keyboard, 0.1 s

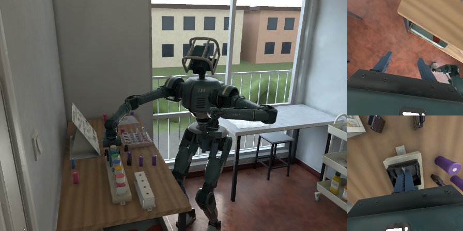R -369 805 1594, 0 100 -1, 95 0 30, 3. L 188 655 1347, -12 97 -23, -55 13 83, 70. Base. Camera 853, 0 32 95, 100 -1 0

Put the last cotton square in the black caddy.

R> f3 x3
